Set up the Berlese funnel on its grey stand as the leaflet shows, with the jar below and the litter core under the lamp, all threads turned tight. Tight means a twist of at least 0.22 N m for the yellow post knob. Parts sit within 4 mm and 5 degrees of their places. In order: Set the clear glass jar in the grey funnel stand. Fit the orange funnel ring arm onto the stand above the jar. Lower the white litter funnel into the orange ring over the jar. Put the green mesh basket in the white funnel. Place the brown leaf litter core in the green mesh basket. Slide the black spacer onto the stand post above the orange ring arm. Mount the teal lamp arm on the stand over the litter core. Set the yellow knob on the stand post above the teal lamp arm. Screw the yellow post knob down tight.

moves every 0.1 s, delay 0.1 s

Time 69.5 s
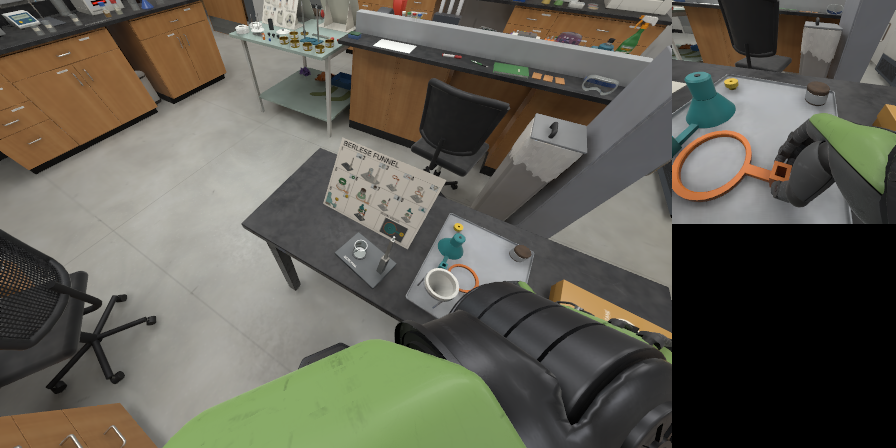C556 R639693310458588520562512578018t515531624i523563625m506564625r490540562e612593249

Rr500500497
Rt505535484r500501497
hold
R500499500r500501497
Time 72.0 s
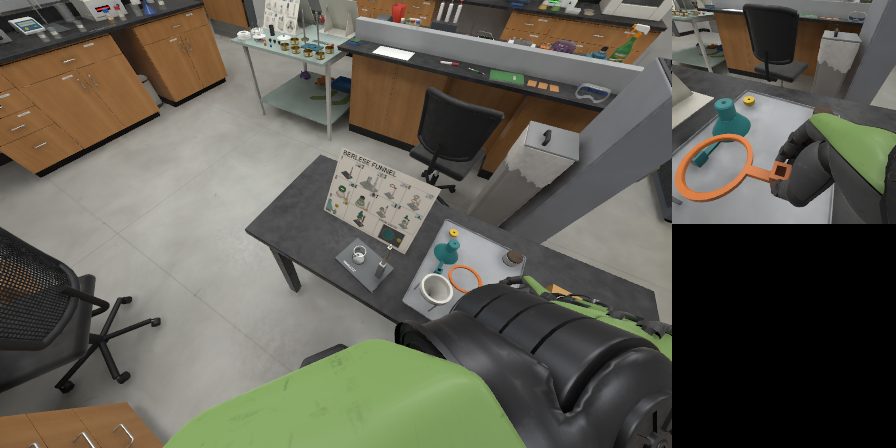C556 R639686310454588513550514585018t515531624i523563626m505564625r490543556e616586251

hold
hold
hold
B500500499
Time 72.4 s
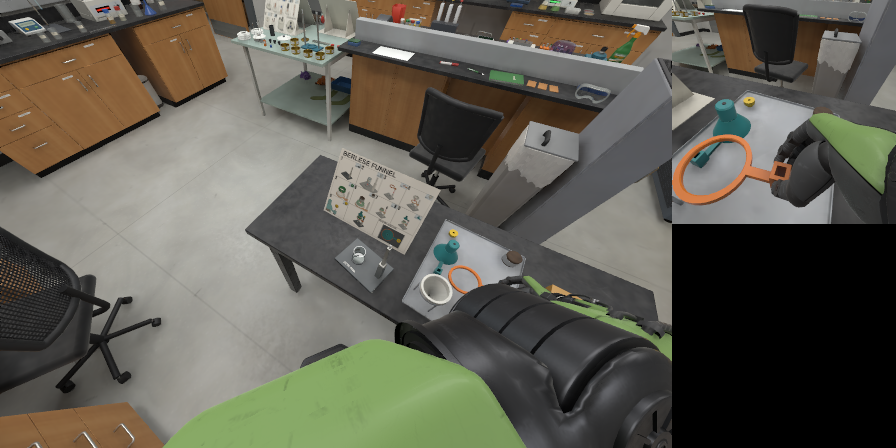C556 R639686310454588512550514585018t514531624i525563625m506564625r490543556e616586251

B500500490
B500500473
R501500499 B500500458
B500500454
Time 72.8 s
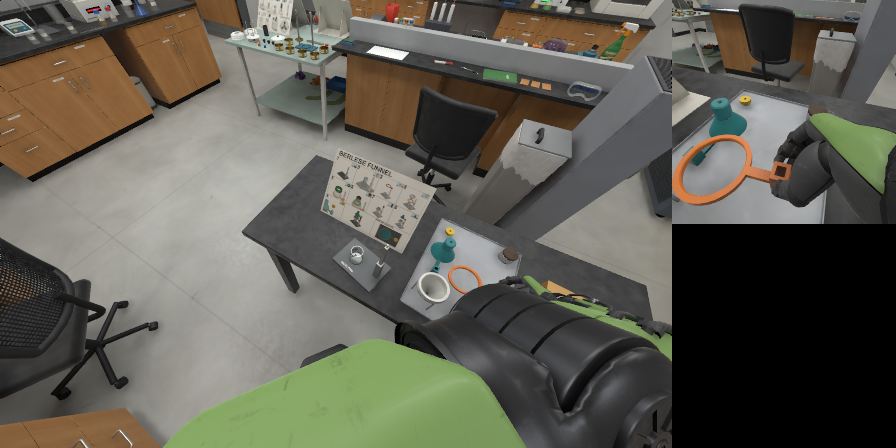C556 R639686309454588512550514585018t514531624i525563625m506564625r490543556e616586250

R500499498 B500500463
R499499500 B500500481
hold
R498499503
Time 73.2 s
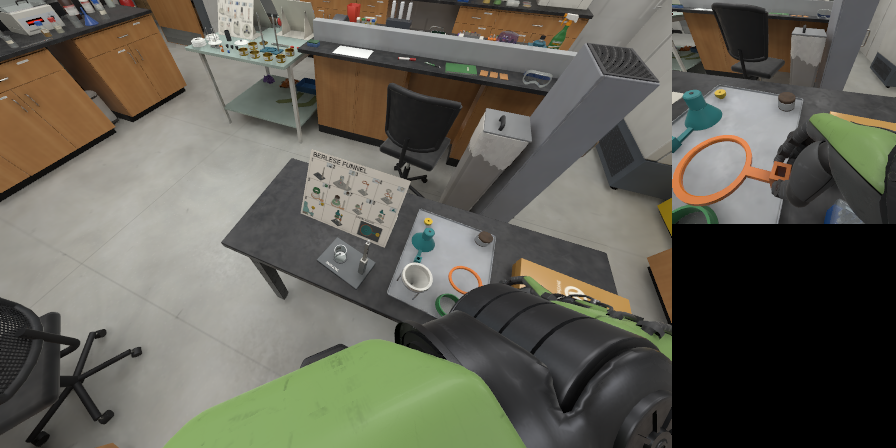C556 R639686310454588513550514585018t514531624i525563625m506564625r490543556e616586251

hold
hold
hold
R492494509501498502500
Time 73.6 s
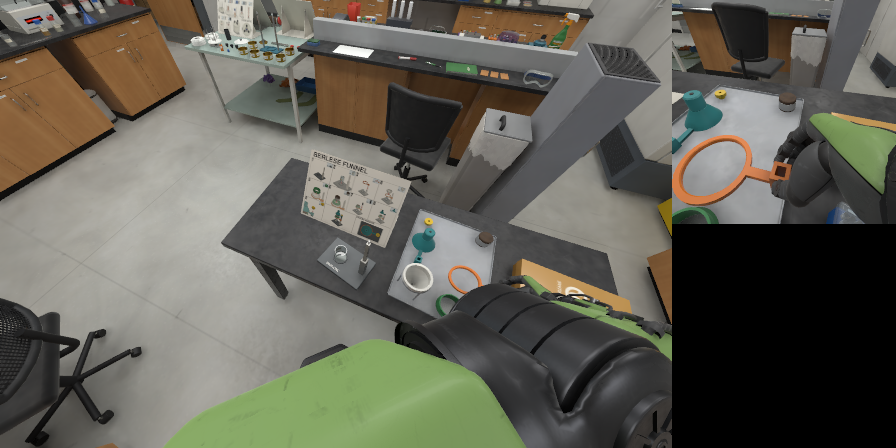C556 R639686310454588512550514585018t514531624i525563625m506564625r490543556e616586251

R484489519502496505500
R476484527503495507500
R470482532503494508500
R466481535502494507500
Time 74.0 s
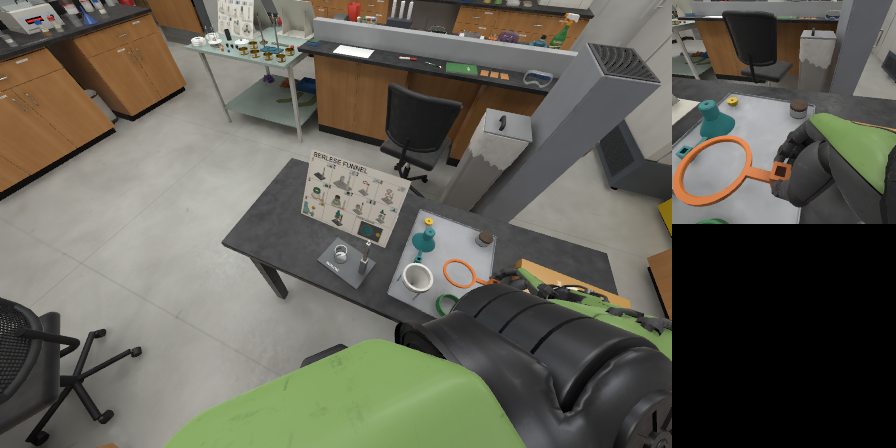C556 R629680321445583512542515589018t514531624i525563625m506564625r490543556e617583255

R463482535502494505500
R461484535501495501500
R459485534501496499500
R457486532501498497500
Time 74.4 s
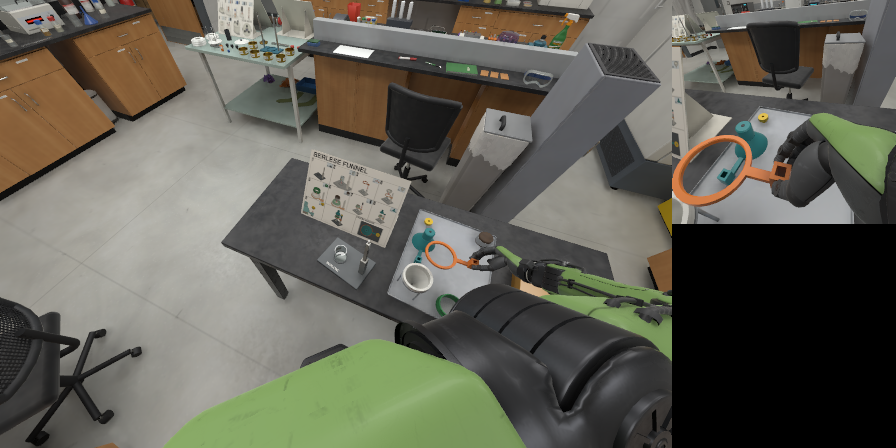C556 R614673334442581509536515592018t514531624i525563625m506564625r490543556e619576263

R455487529501500496500
R453486525501503496500
R452484521502505496500
R451482517503508496500
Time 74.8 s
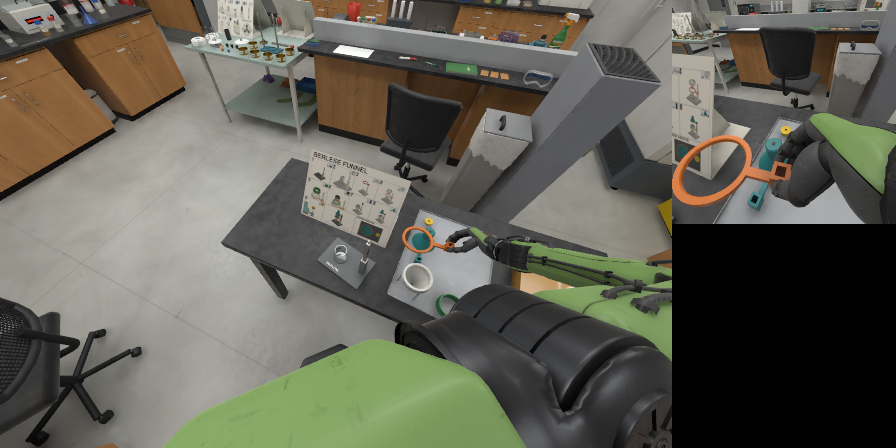C556 R592667347448585512539511591018t514531624i525563625m506564625r490543556e619571269

R451479512505511497500
R451476507506512499500
R452473502506512500500t505535484i496480492m500481491
R453472498506512500500
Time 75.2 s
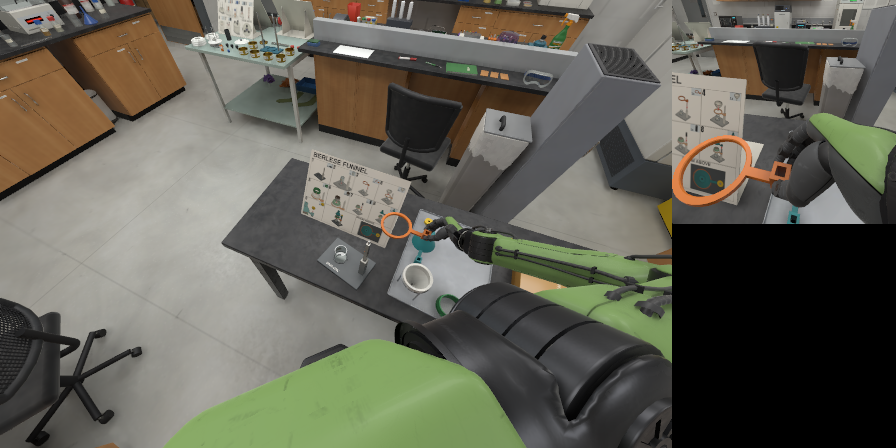C556 R571657351454585527555503584018t514531624i525563625m506564625r490543556e618577267

R453471495505512500500
R454472492504510500500
R454472489501507500500
R453475485499503501500
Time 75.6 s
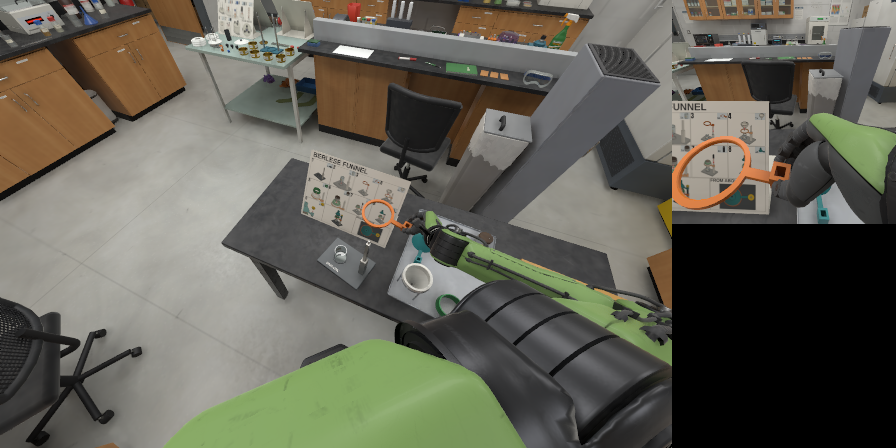C556 R551644347459583538567499575018t514531624i525562625m508564625r490543556e607601258

R453480482496500501500
R457486479494497501500
R461490479494495502500t506535484
R470495482496495502500
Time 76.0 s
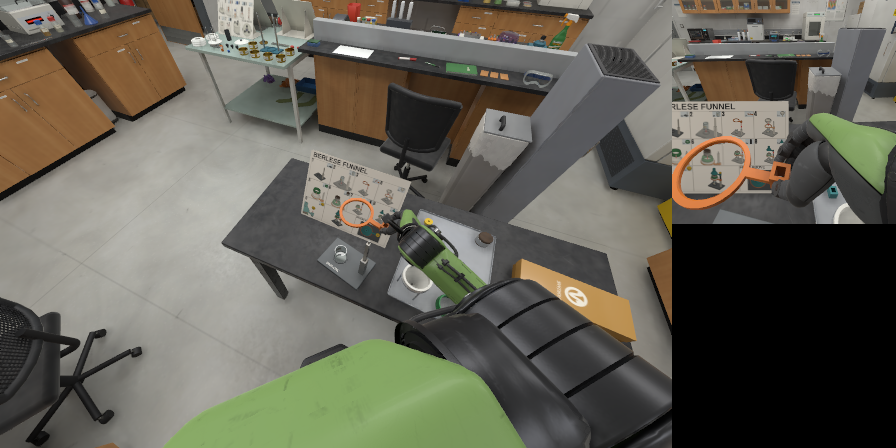C556 R534638340458585531565504576018t514531624i525562625m508564625r490543556e584622253

R479497487497495502500
R489499493
hold
R499501499
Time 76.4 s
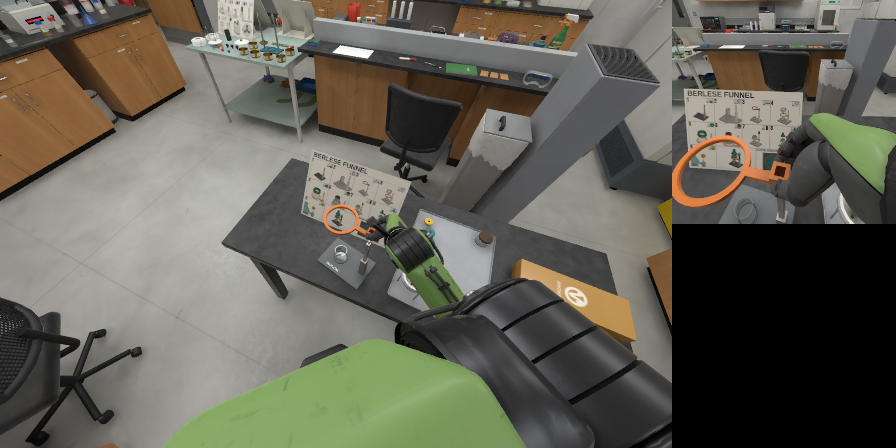C556 R527636335455585526561508579018t515531624i525562625m508564625r490543556e577626251

hold
hold
hold
R500503500498503501500
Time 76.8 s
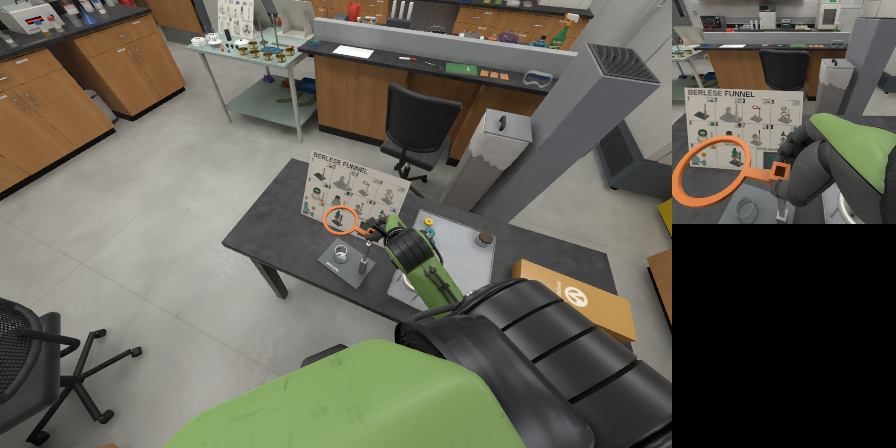C556 R527637335454585526561509579018t515531624i525562625m508564625r490543556e577626251

R500507500497504502500t507535484
R500510500498502502500
R500511499
R500510499
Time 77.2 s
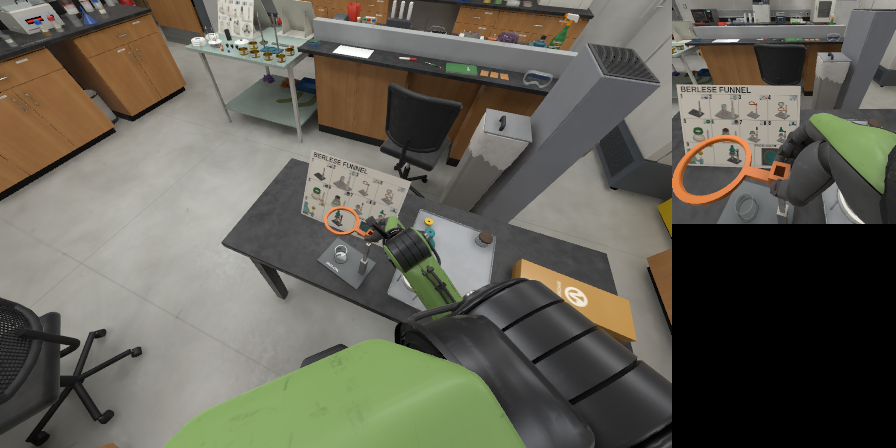C556 R527640335453585525563513576018t516530624i525563625m508564625r490543556e576627250

R500509500500499501500
R500509500
R500510500
R500510500
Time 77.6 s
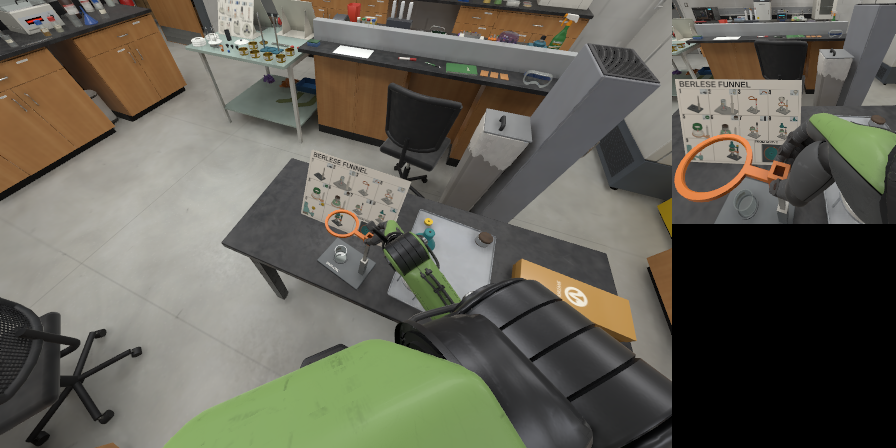C556 R527645335452585524562513577018t517530624i525563625m508563624r490543556e576626247

R499508500500500500500
R499504500500500500500
hold
hold
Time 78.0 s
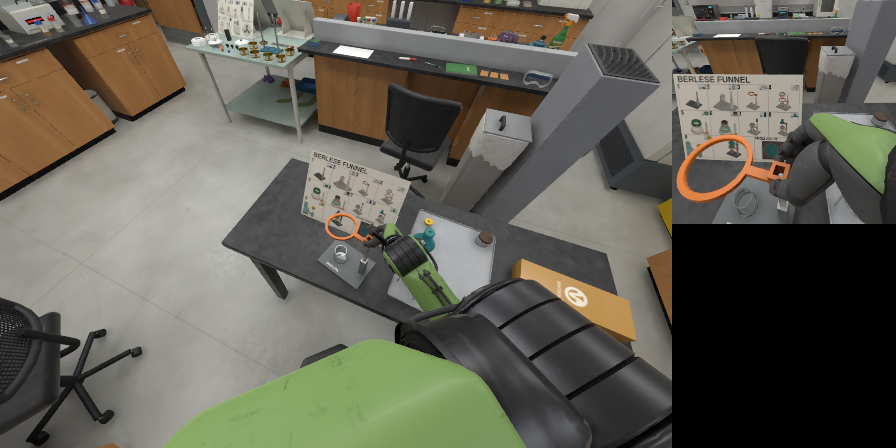C556 R527647335452585523562514577018t517530624i525563625m508563624r490543556e576626247

R500502499500500500500t503535484m497483492e500504500
R500507499e500509500
R499515499e499515500
R499521499e499520499
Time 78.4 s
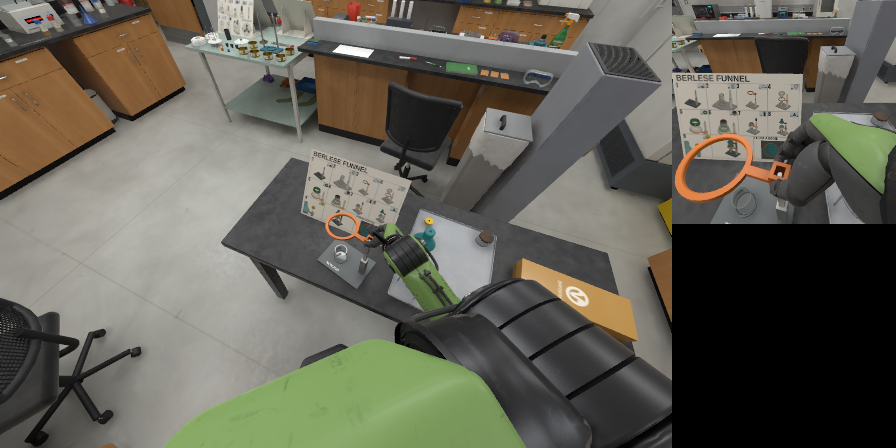C556 R527647335452585523562514577018t516530624i525563625m505563624r490543556e576627247

R499525499e499522498
R499526499e499522498
R499524499e499522499
R499522499e499522500
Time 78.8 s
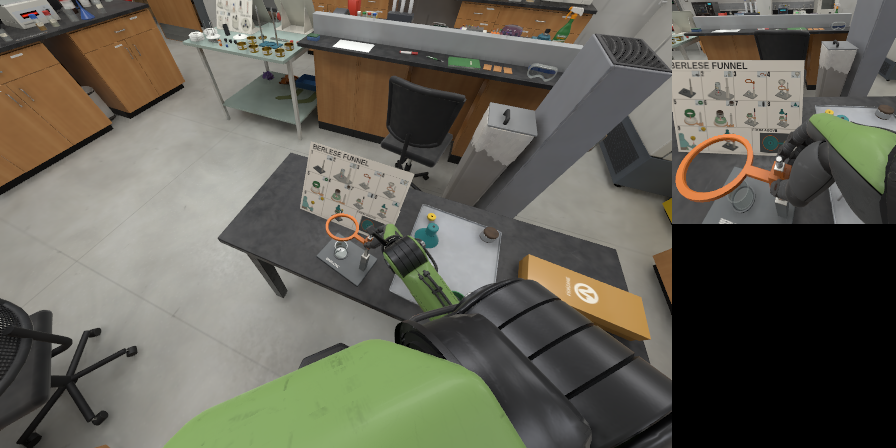C556 R527649335452585523562514577018t516530624i524563625m505563624r490543556e576628246

R499522499e499522500
R499522499e499522500
R499522499e499522500
R499520499e499522501
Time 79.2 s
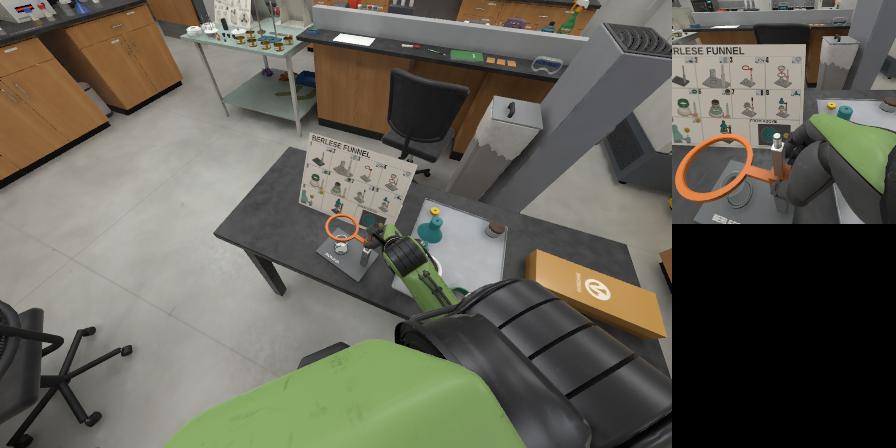C556 R527648335452585523562514577018t515530624i524563625m505564624r490543556e576628246

R499516499e499522502
R499509499e499515502
hold
hold
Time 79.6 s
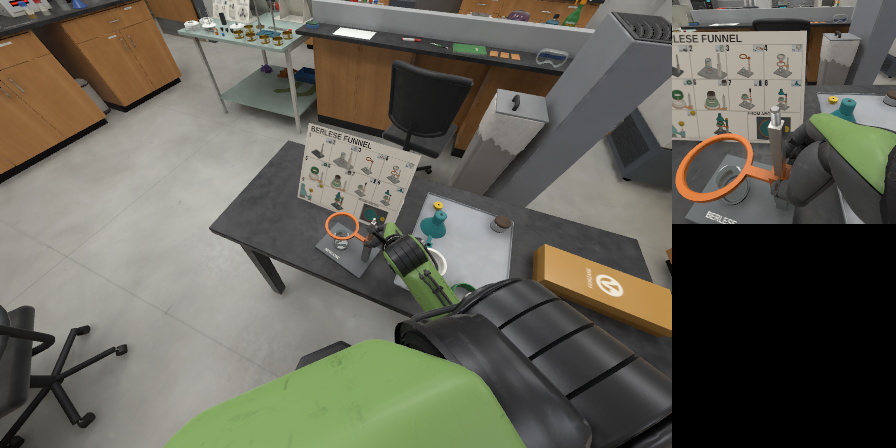C556 R527646335452585523562514577018t515530624i524563625m505564624r490543556e576626247

hold
hold
Rt503529488i497484494m501485493
Rt501512497i499494498m501494498
Rt500499500i500501500m499500500
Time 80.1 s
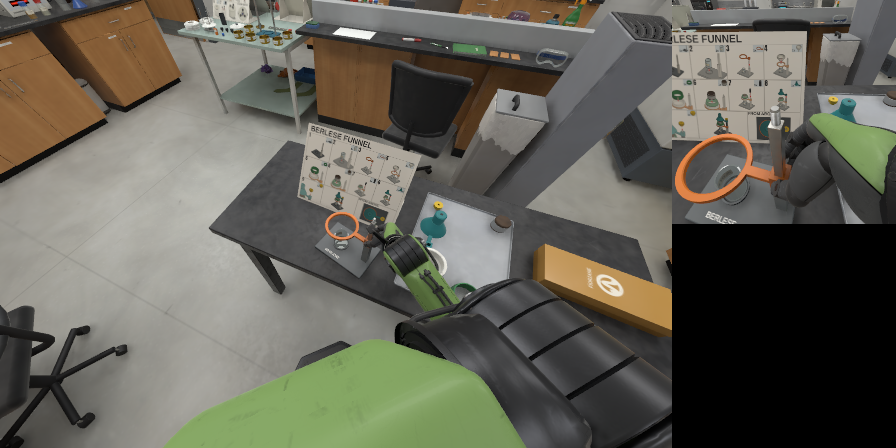C556 R527647335452585523562514577019t515530624i524563625m506564625r490543556e576626247

Rt500498500i500502500m498502500
Rt500498500i500503500m499503500
Rt500497500i500504500m500503500
Rt500491500i500509500m501510500r500499504
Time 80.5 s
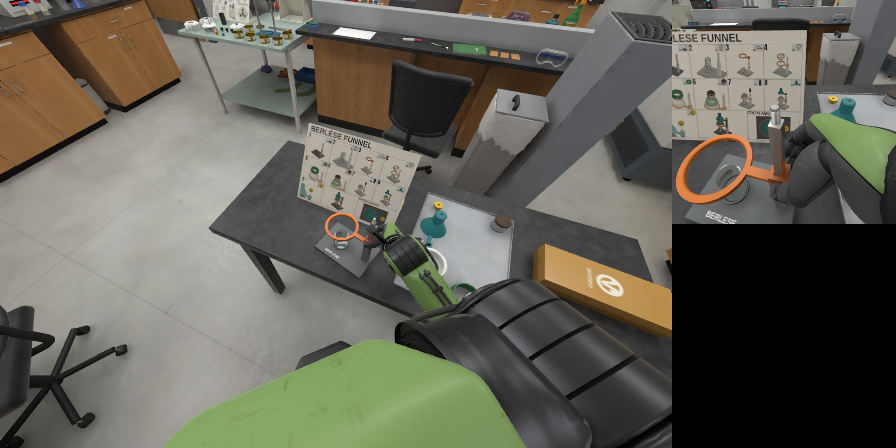C556 R527647335452585523562514577024t515527624i525566626m505567625r490543556e576626247

R500500500t500493500r500499505
Ri499505500m501504500r500499506
Ri499501500m501499500r500499505
Rr500499505
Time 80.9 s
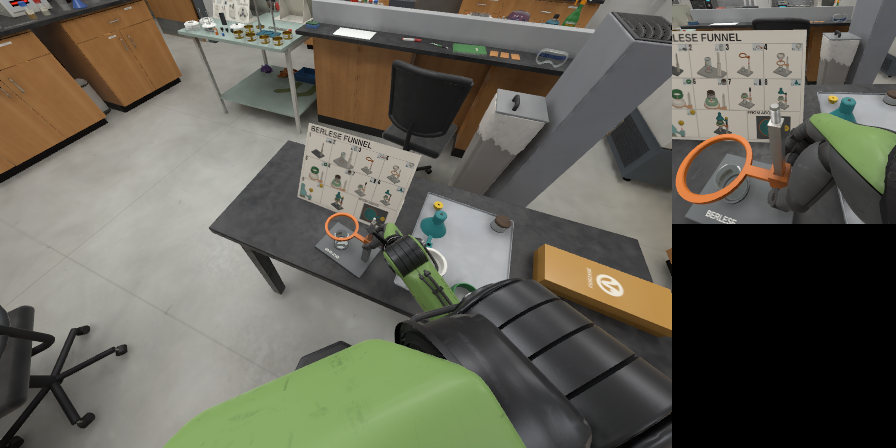C556 R527647335452585523562514577039t515520624i524574626m506575625r490541562e576626247

hold
hold
R500494500500501500500
R502487499500502500500
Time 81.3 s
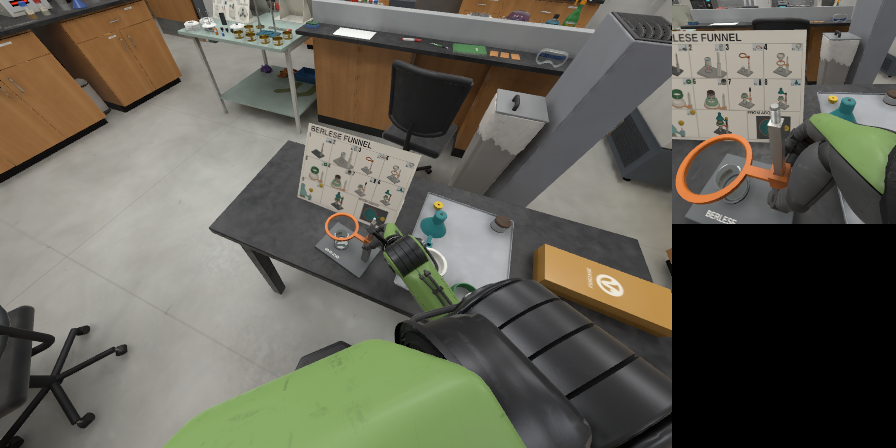C556 R527646335452585523562514577039t515520624i524574626m506574625r490540566e576626247

R506484496500503499500
R511485494500504499500
R511487494501505500500
R509490495501504500500
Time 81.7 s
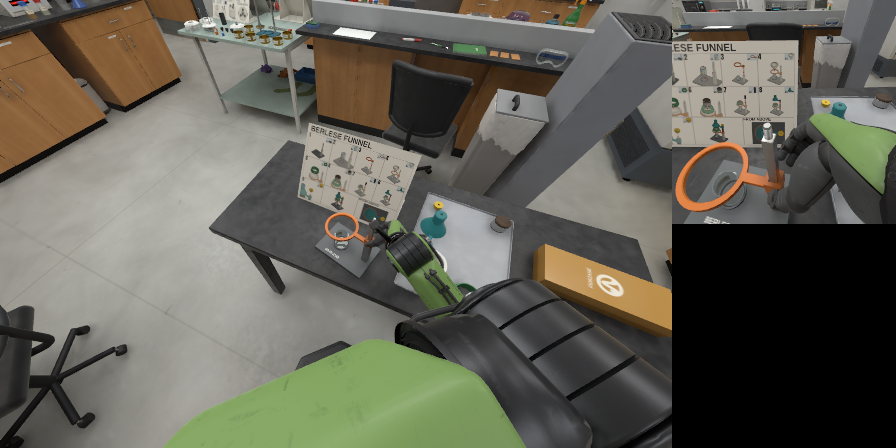C556 R531639333454585527567513573039t515520624i524574626m506574625r490540566e582624249

R505495497
R501498499
hold
hold
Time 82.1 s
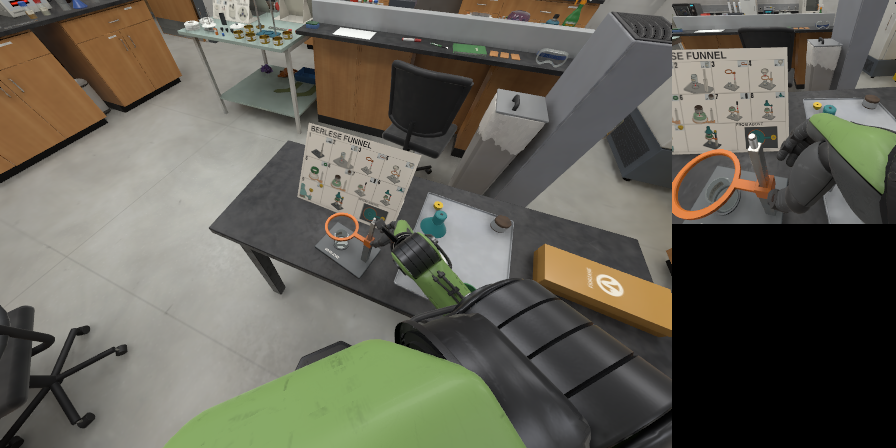C556 R532638332455585528568512572039t515520624i524574626m506574625r490540566e584622250

hold
Rt500494501i500509500m500504501r500500502
Rt499476500i500527497m500518500r499501516
Rt499459493i499545488m499537494r497525542
Rt500457486i497542484m498544487r497562545
Rt499468484m498537484r498587519
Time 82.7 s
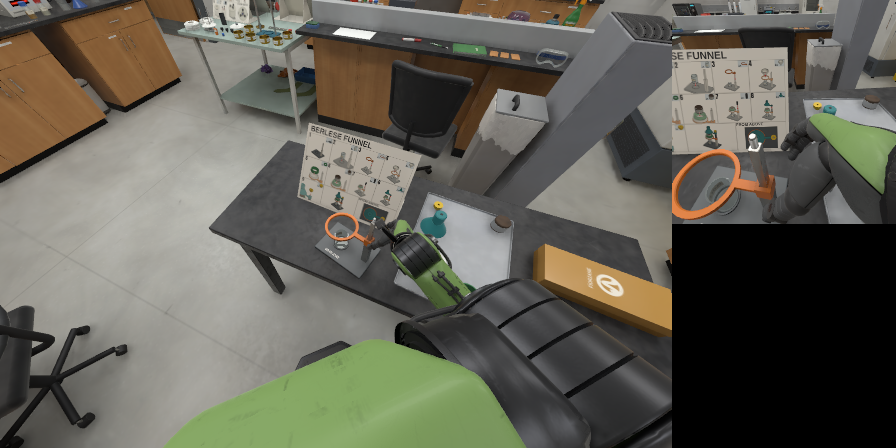C556 R532638332455585528568512572096t514489623i523609619m506601623r488551598e584622250

Rt501483487i499513491
Rm499509494
Rt501497497r501509495
Rt500499498
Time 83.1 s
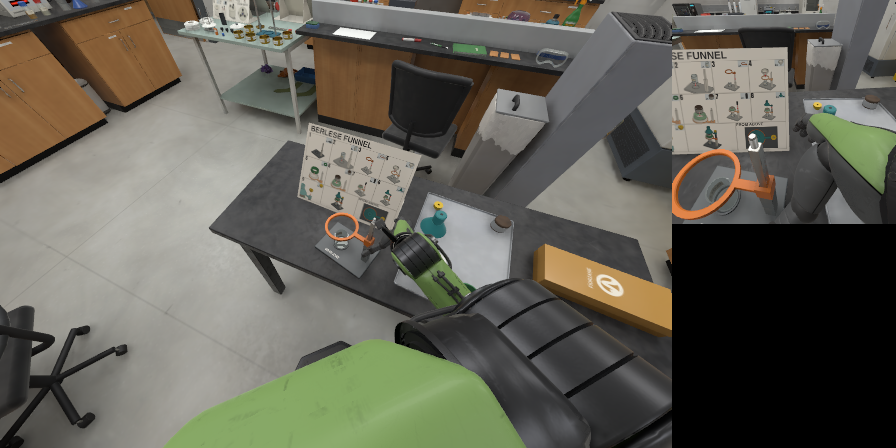C556 R532638332455585528568512572096t515464607i521629607m504630609r487630605e584622250

R500497500e499497500
R500491500e499492500
R500485500e499485500
R500481500e499481501
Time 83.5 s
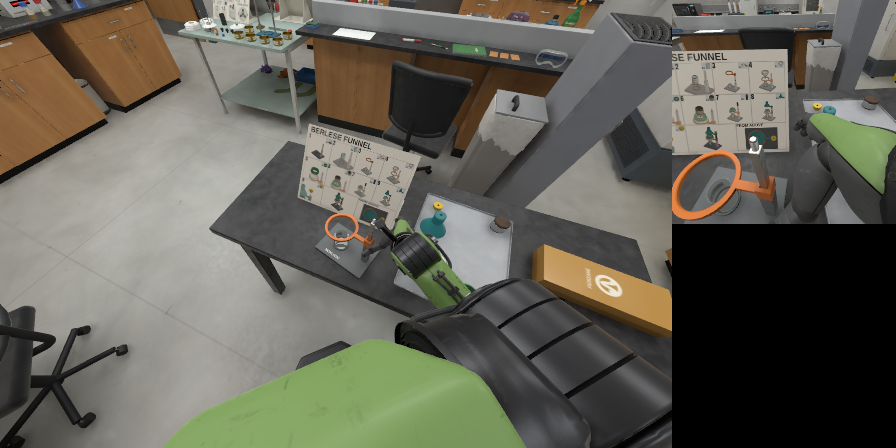C556 R532638332455585528568512572096t515464606i521629607m504630608r488631605e583622250

R500476500e499480502
R500475500e499480503
R500476500e499480502
R500478500e499480501
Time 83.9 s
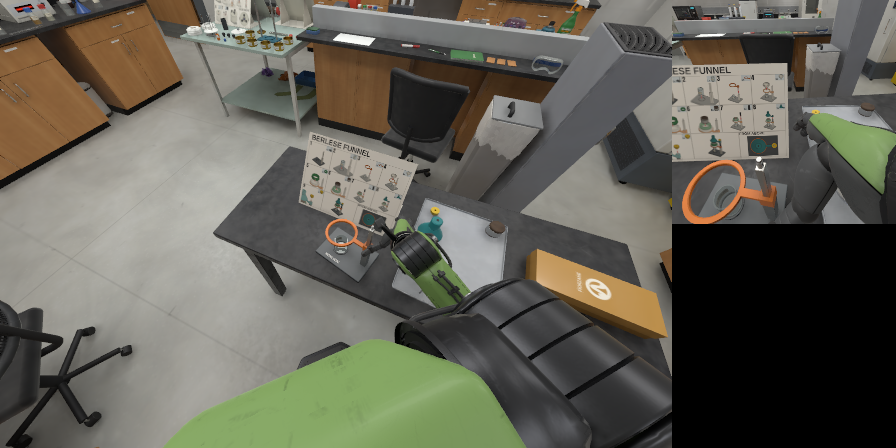C556 R532636332455585528568512572096t515464606i521629607m504630608r488631605e583623250

R500479500e500480501
R501480500e500480500
R501480501e500480500
R500480501e499479500
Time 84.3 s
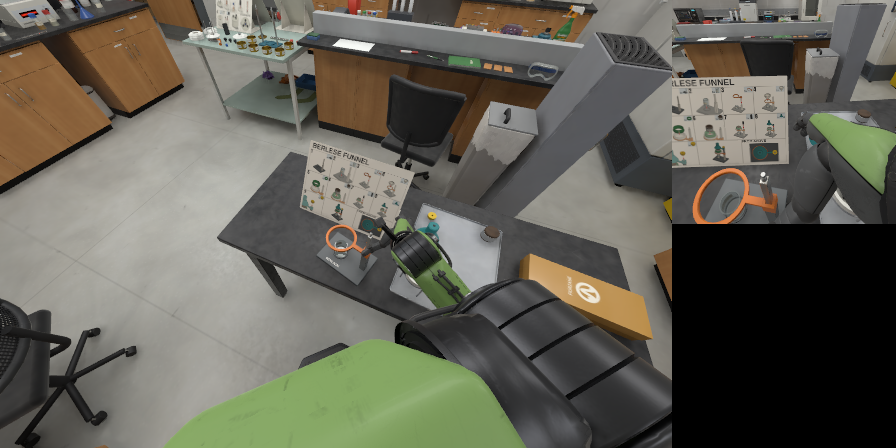C556 R532637332456585528569512572096t515464606i521629607m504630608r488631605e583623251

R500478500e499479500
R500478500e500479500
R500479500e500479500
R500478500e500479501
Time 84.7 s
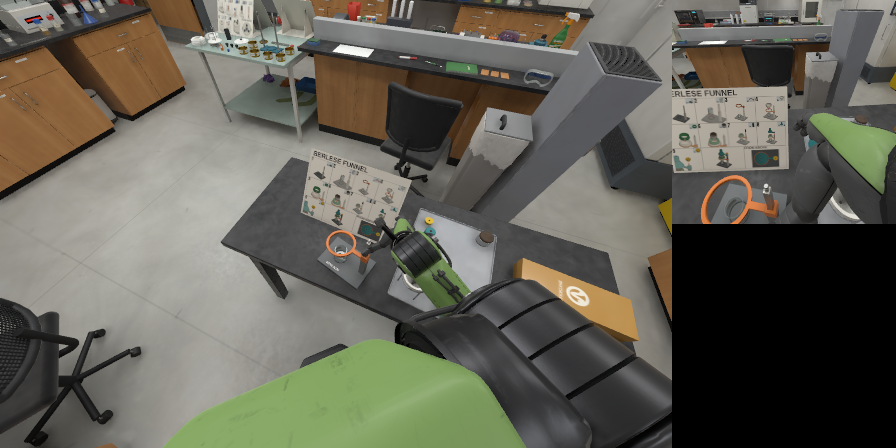C556 R532637332455585528568512572096t515464606i521629607m504630608r488631605e583621250

R501478500e500479500
R500479500e500479500
R500482500e500479499
R500486500e500480497
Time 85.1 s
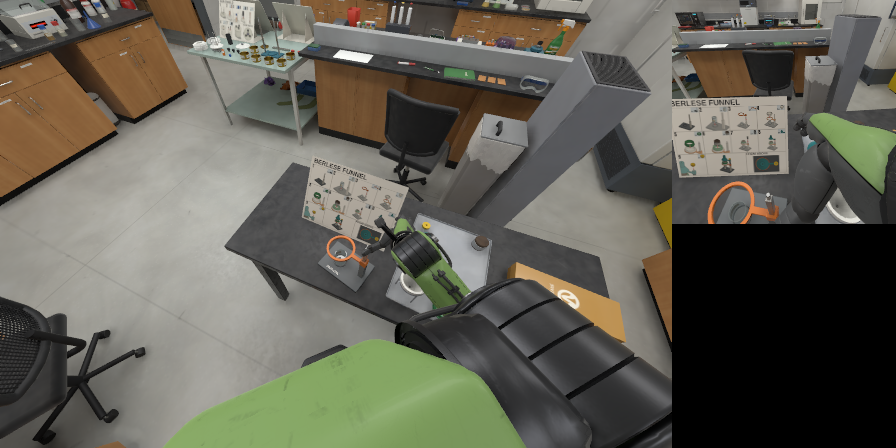C556 R532637332455585528568512572096t515464606i521629607m504630608r488631605e583621250

R500492500e500488498
Re500496499
hold
hold
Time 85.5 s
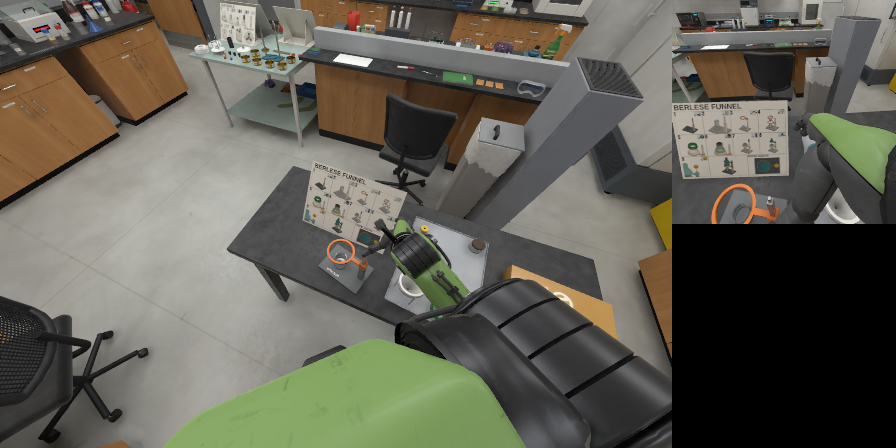C556 R532638332455585528568513572096t515464606i521629607m504630608r488631605e583622250

R505511501499498497500t500503504i500497503m500497503r500495504
R511525502498496494500t500510510i500489510m500489510r500487510
R517535502497493492500t500512510m500488510r500487510
R522541501497491490500t500510507i500491507m500489508r500494504
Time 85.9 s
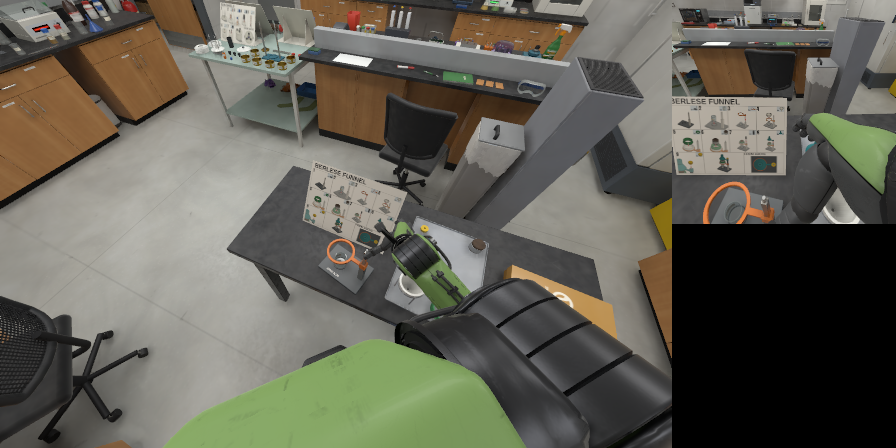C556 R536648333460589523564509576096t515472614i521621615m504621617r488620613e587620247

R526544498497489489500t500506504m500497502r500496503
R528543495497488489500t500502501i500494502m500498500
R530542492497487490500t500494496i500497502m500499501
R531541491498486490500t500498498i500499501
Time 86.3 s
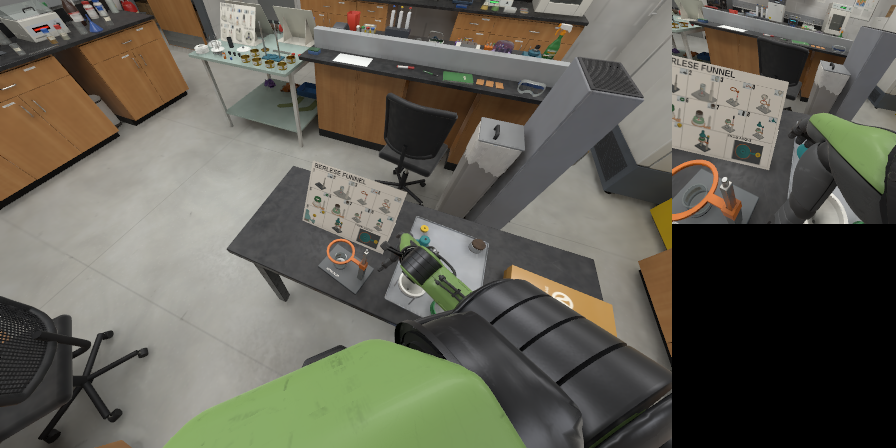C556 R549668330472595512551504586096t515476617i521614619m504616619r488617616e595614243

R532539489498486491500t500502501m500499501
R533538488498487492500t500503502
R533534488499488493500t500506503i500497501m500498500
R530530488499489494500t500499500i499500500m501500500
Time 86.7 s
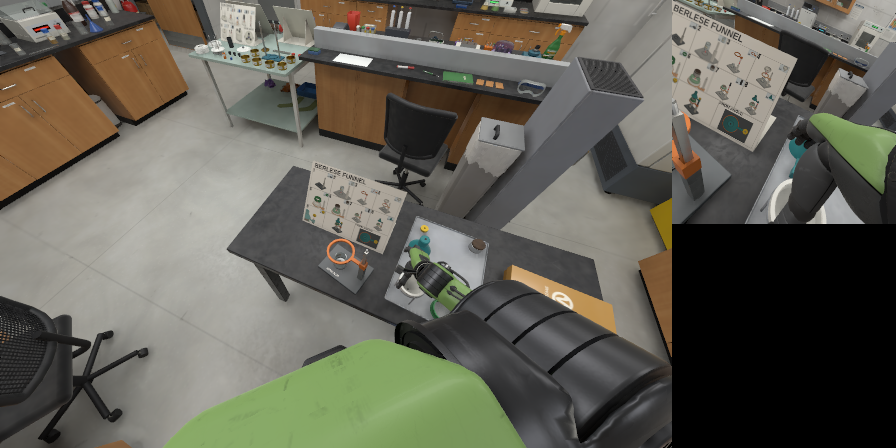C556 R563684325482598505532501595096t515478618i521614619m504615620r488616616e600608241

R523522491500491496500t500501500i500501500m500501500
R515515493500494498500m500501500
R508508497
R503503499500500499500
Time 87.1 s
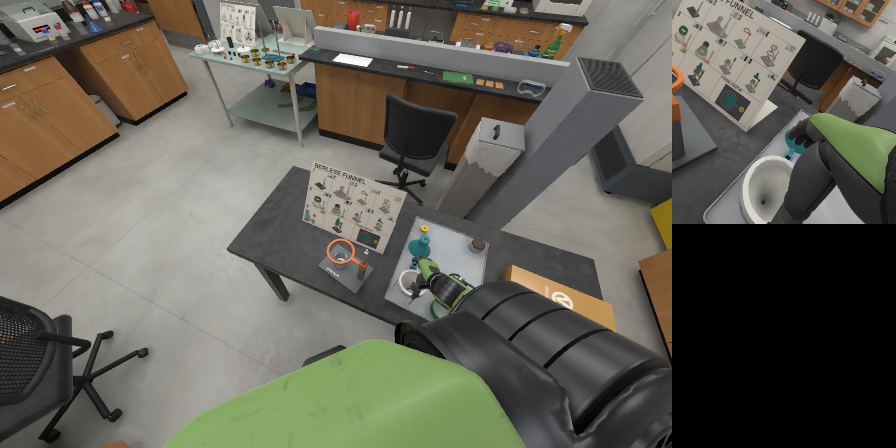C556 R571692322486599503523500597096t515479618i521615619m504616620r488616616e602606240

hold
R499499501
R499501501500500500500
R499508501
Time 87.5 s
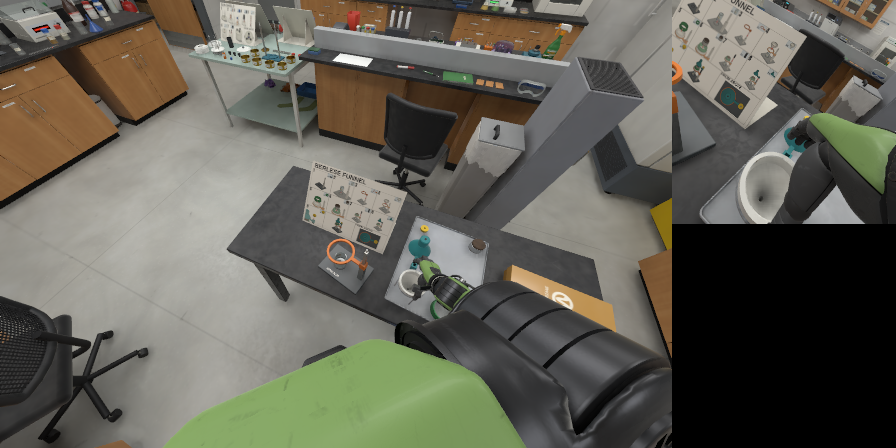C556 R571692322486599503523500597096t515479618i521615619m504616620r488616616e602606240

R499516501
R499518501
R499516500
R500509500
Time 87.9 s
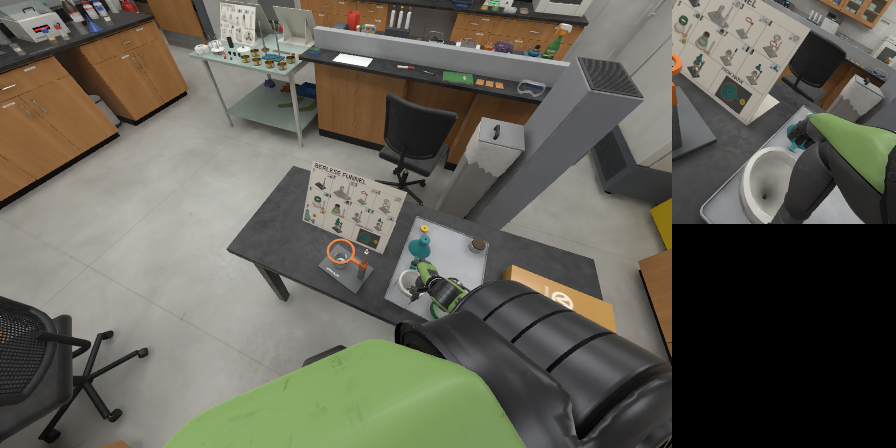C556 R571698322486599503523500597096t515479618i521615619m504616620r488616616e596612239

hold
hold
Rt500503503i500493504m500495503r500495503
Rt500504503i500492504r500494503
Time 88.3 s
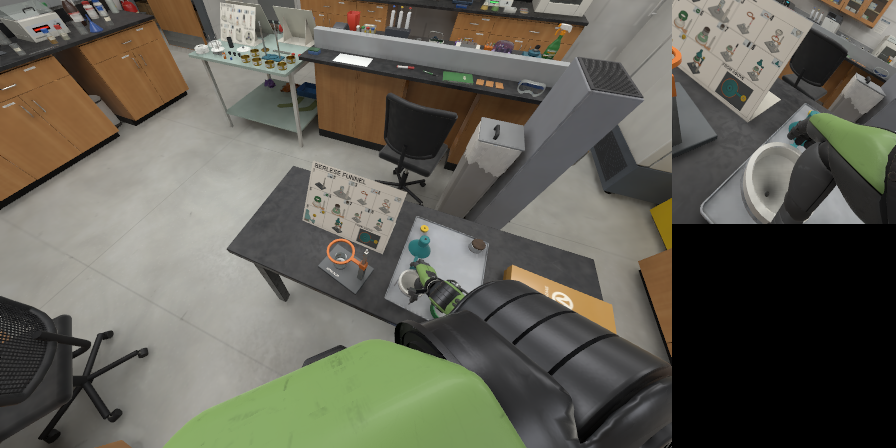C556 R571700322486599503523500597096t515479618i521614620m504615621r488615617e595612239

Ri500491504m500494503r500494503
Rt500507503i500493503m500494503r500495503
Rm500495502r500495502
Ri500497501m500495501r500495501
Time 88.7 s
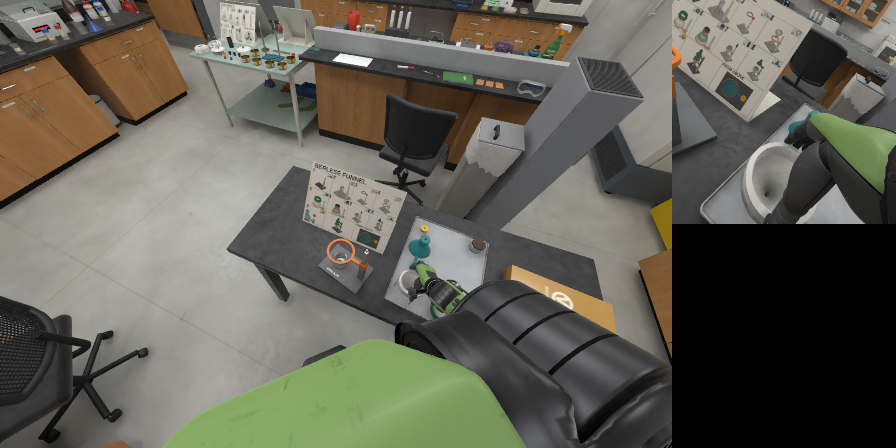C556 R571700322486599503523500597096t515486622i521605625m504607625r488608621e596612239

Rt500504502i500501500m500495501r499495500
Rm500494500r499494500
Rt500503501m500495500r500494500
Ri500499500m500501500
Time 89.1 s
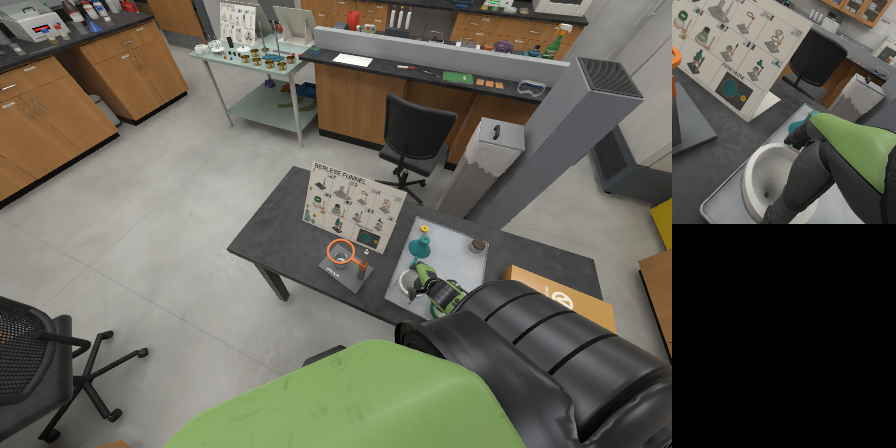C556 R571700322486599503523500597096t515489623i521604625m504602625r487599621e596612239

Rt501510502i500496501m500499500
Rt501518504i500492502m500496501
Rt501523504i499490502m500494500
Rt500522504
Rt500524504i499489502m500493500r500498500
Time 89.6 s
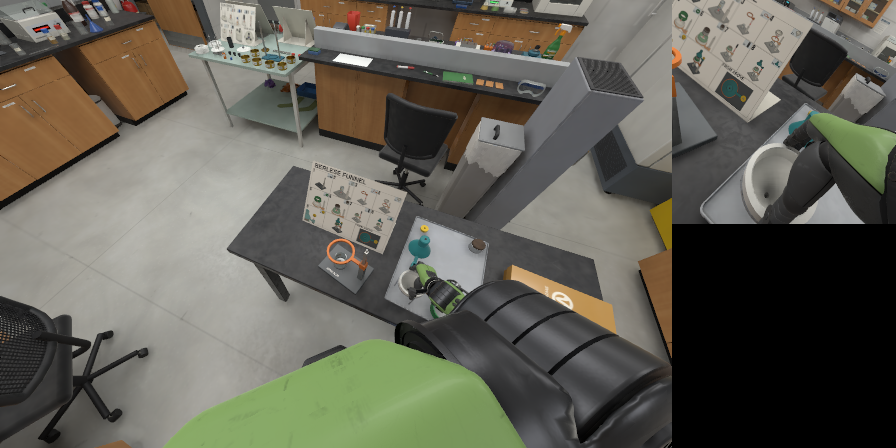C556 R571700322486599503523500597096t515491624i521601626m504601625r488598621e596612239

hold
hold
R500490500t500523504r500496501
R500478500
R500470500
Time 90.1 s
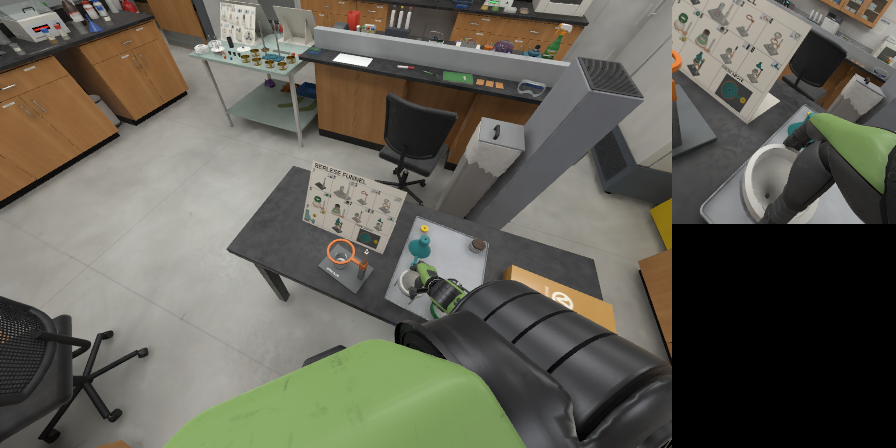C556 R571695322486599503523500597096t515490624i521600626m504600625r488596622e599609239

R500466500500499500500
R500465500500497500500i499492502r500499500
R499467500500495500500
R499476500500494500500
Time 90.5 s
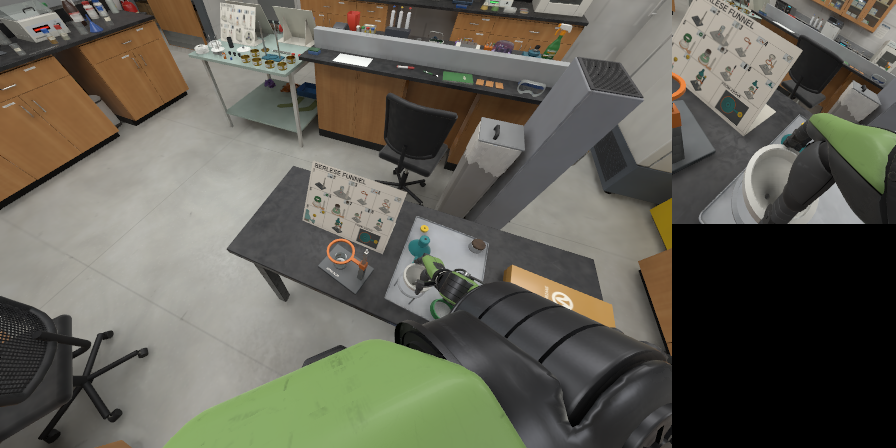C556 R571679322486599503518500598096t515490624i521601626m504601625r487597622e611595245

R499486499500494500500
hold
R500498499
hold
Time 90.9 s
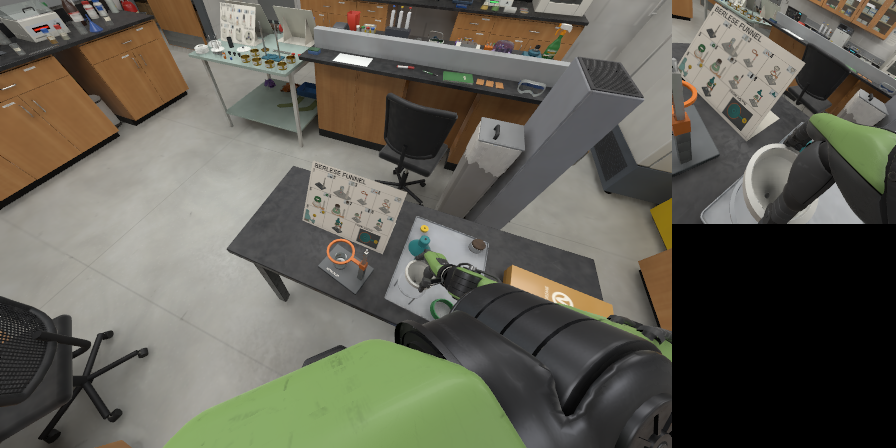C556 R571677322486599502514500599096t515490624i521601626m504601625r487597622e614589249

hold
R489496505502501500500
R478491511504502500500
R468486517505503499500
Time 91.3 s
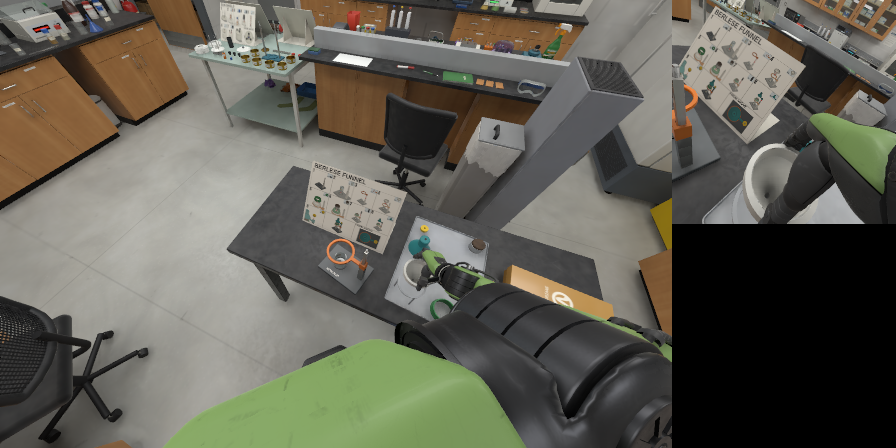C556 R565674325486599506516497599096t515490624i521601626m504601625r487597622e611594247

R462482523505503498500
R462477528505503498500
R465472531504502497500
R469470533504502498500t499524504r500497500
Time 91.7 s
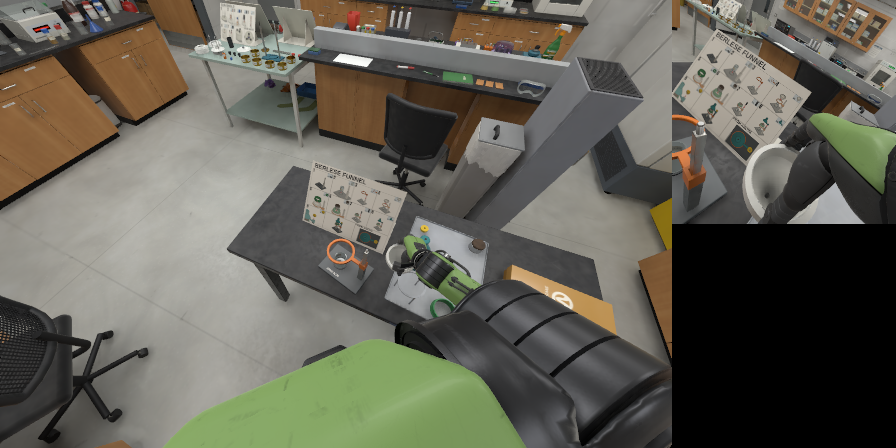C556 R549664338490599513520489597096t515490624i521601626m504601625r487597622e597612248

R471470534504501500500
R469472533504500501500
R465476531502500502500t499523504m501493501r501498500
R459487525499498503500
